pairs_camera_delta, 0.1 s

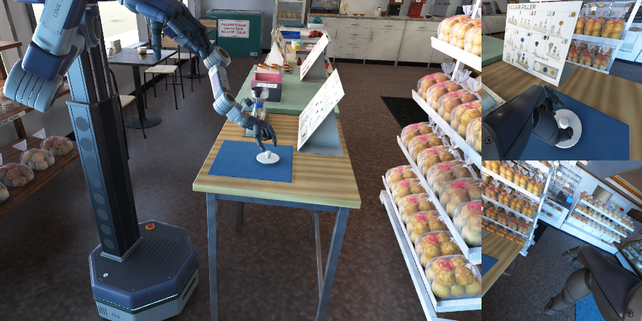R -125 -229 697, 21 78 59, 95 -2 -31, 96, tips 15 -12 123, 21 106 124, 4 106 125, -13 107 122, -28 104 102. L 110 -59 1303, 36 93 0, -77 30 -57, 30, tips 15 -16 125, 15 -77 126, 6 -44 74, -10 -40 66, -22 -39 60. Base. Camera 1460, 2 -88 -48

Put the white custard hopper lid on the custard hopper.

R: position x=+0 y=+0 z=+0 rotation rx=-0.1 ry=+0.0 rz=+0.0 thumb thumb_x=+0 thumb_y=+0 thumb_z=+0 | L: position x=-1 y=+5 z=+2 grip=-5 thumb thumb_x=+0 thumb_y=-6 thumb_z=+0 index index_x=-1 index_y=+5 index_z=+0 middle middle_x=+0 middle_y=+1 middle_z=+1 ring ring_x=+0 ring_y=+0 ring_z=+1 little little_x=+0 little_y=+0 little_z=+0 | base forward=+0 left=+0 turn_left=+0.0
